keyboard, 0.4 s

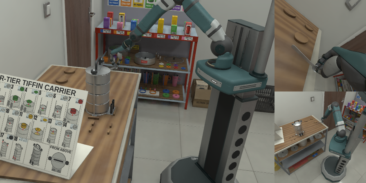R -92 673 1710, -1 100 1, -91 -1 41, 0, tips 17 41 122, 22 54 124, 4 55 124. Base. Camera 1620, 3 45 90, 100 -6 0

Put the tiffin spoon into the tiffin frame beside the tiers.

> r1
